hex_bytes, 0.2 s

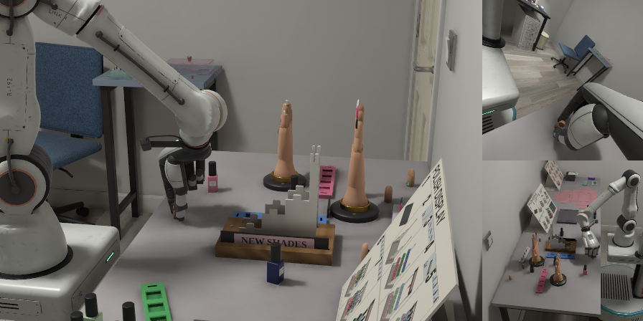R -149 604 1390, 1 100 0, -37 0 93, 2, tips 21 49 177, 22 83 179, 9 62 105, -14 57 94, -30 55 85. Base. Camera 627, 0 33 94, 100 1 0

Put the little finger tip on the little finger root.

7FC8027C8800800800FF480483A7EB80B7C67E280B7FA7D98017FF7D78077FC7DF800800800
